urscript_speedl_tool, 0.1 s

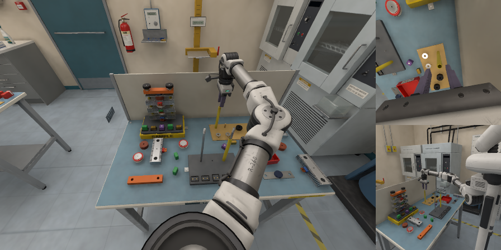R 183 434 639, 0 100 3, -5 -3 100, 36. Base. Camera 644, 0 69 72, 100 0 0

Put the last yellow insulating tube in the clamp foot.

speedl(in_tool([-0.008, 0.008, 0.089, 0.00, 0.00, 0.00]), a=5)
rq_move(172)
set_base([0.000, 0.000, 0.00])
